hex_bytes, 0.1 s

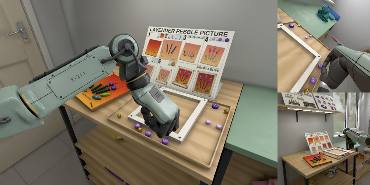R 39 360 360, -11 99 7, 84 13 -53, 0, tips 22 47 128, 26 63 130, 8 53 81, -13 50 72. Base. Camera 416, -3 52 85, 100 6 0

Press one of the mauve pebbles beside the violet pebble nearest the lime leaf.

7DF84C83E7FD806816FFF800800800800800800800800800800800800800800800
